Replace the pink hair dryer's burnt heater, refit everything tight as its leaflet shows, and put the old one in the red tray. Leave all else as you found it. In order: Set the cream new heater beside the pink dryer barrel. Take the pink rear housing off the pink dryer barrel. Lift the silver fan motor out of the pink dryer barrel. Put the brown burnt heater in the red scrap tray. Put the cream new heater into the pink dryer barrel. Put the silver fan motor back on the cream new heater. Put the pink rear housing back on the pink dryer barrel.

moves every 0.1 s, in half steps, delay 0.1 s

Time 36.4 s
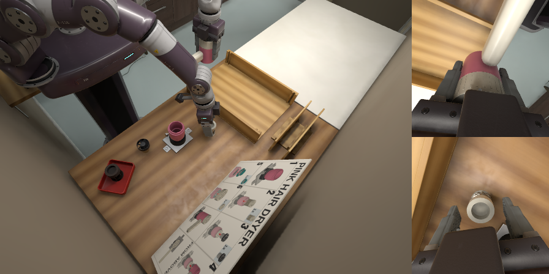C560 R510662357520598498488500401072e446561365 L505625411500600500416500554058e463516431

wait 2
R498498501
hold
R498486501
R497466499
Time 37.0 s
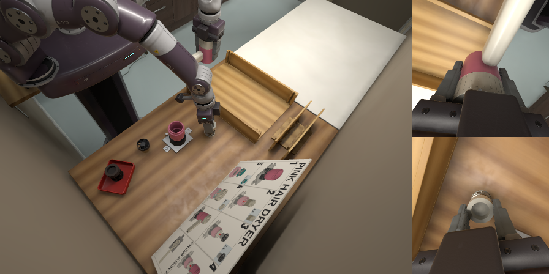C560 R510662357519598498488500401041e446561365 L505625411500600500416500554058e463516431

R496440500
R493418499
R485408496
R477408494500502500500
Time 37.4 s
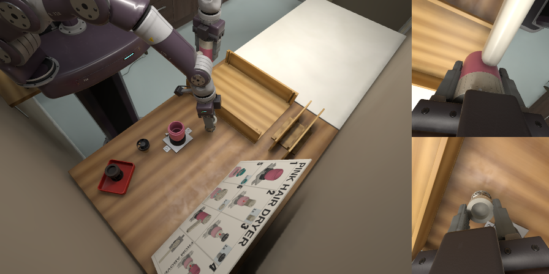C560 R509651357520598498488500401041e443553365 L505625411500600500416500554058e463516431

R462422490498504501500
R448442486498506501500
R434464484501506502500
R420482479501508502500
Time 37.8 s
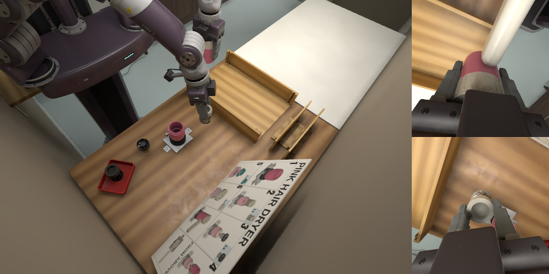C560 R502635355521598497485500401041e434540365 L505625411500600500416500554058e463516431

R412496477501508502500
R412504477501510502500
R426508481499508503500e471472492 Le500502500
R446514486499506503500
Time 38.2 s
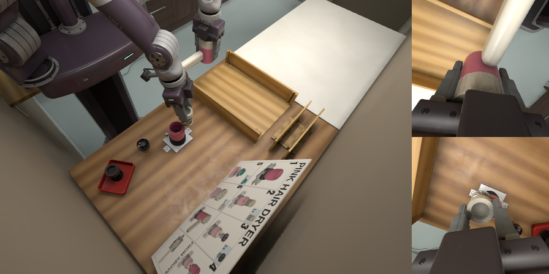C560 R486633350520598496479501402041e424531363 L505625411500600500416500554058e463516431

R470512493
R487506497500502500500
R496500500
hold
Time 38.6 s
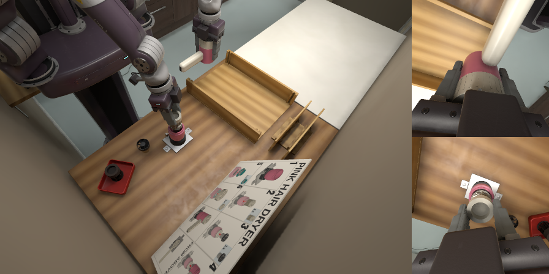C560 R479636348519598495476500403041e422529362 L505625411500600500416500554058e463516431

hold
R496504502
R496512502
R496516502
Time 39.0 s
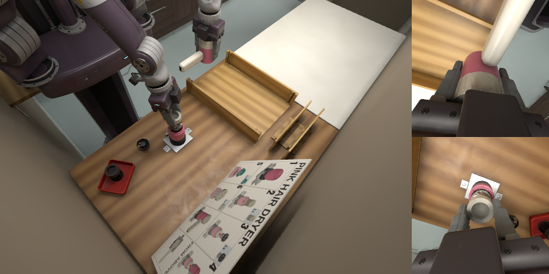C560 R479637348519598495476500403041e422529362 L505625411500600500416500554058e463516431

R497516499
R497518499
R498520501
R498524501
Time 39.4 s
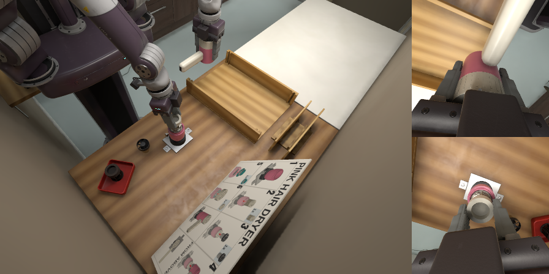C560 R479641348519598495476500403041e424532361 L505625411500600500416500554058e463516431

R496526500
R496526500
R496522502
R498518501
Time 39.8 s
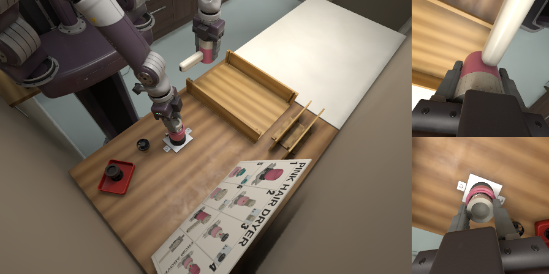C560 R479647348519598495476500403041e427535361 L505625411500600500416500554058e463516431

R497512499
hold
hold
hold
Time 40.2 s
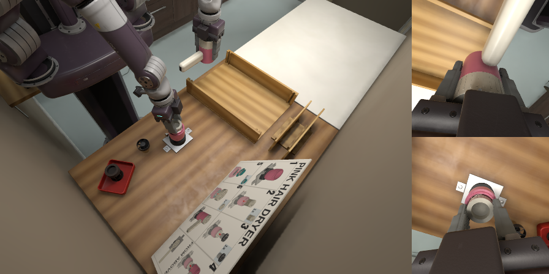C560 R479649348520598495476500403041e428537360 L505625411500600500416500554058e463516431

hold
R498500501500500500531
hold
hold
hold
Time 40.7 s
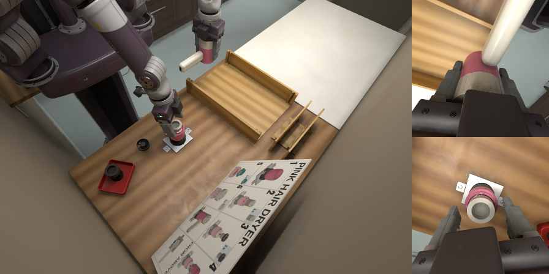C560 R479649348519598495476500403072e428537360 L505625411500600500416500554058e463516431

R496486500
R496464500
R484454495501506502500
R462458487503516505500
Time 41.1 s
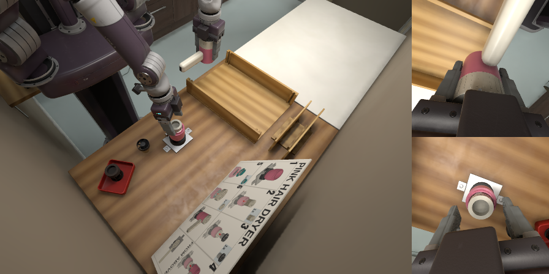C560 R478645348519598495476500403072e427535361 L505625411500600500416500554058e463516431

R437472476504526509500
R412484466505534511500
R403502461505536511500
R410520467505536511500
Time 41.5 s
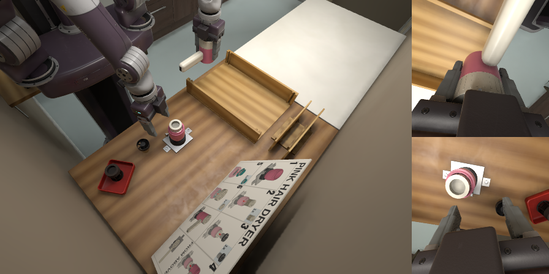C560 R464640342513599495457501410072e419528359 L505625411500600500416500554058e463516431

R425542475505534511500
R445562483505530511500
R464570491505524511500
R482560495505520511500
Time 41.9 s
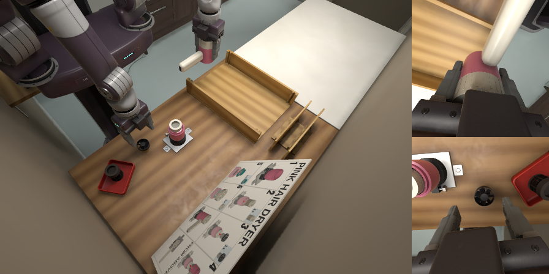C560 R450650337505600498437501422072e418531353 L505625411500600500416500554058e463516431

R491540500504514507500
R494516501
hold
hold
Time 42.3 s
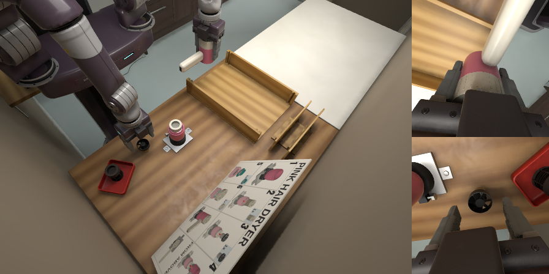C560 R449658337500600500431500428072e423537349 L505625411500600500416500554058e463516431

hold
R500524500
R500548500
R498552501
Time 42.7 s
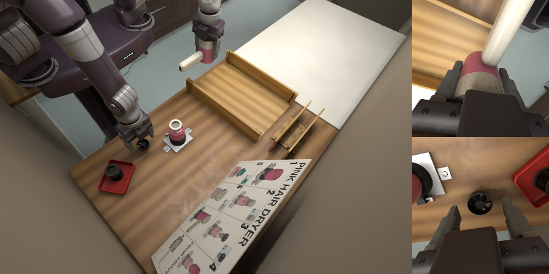C560 R449661337500600500431500428072e424539349 L505625411500600500416500554058e463516431

R498542501
R496524502
hold
R498498501
